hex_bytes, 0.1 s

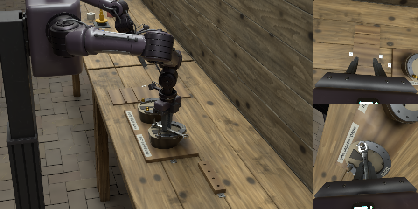R 54 935 1651, 0 100 0, 66 1 75, 13. L -51 860 2130, 41 90 10, 25 -1 -97, 44. Camera 1029, 1 45 89, 100 -2 0

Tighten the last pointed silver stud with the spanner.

7BE8117FB800800800FFD8048048028008008009A5
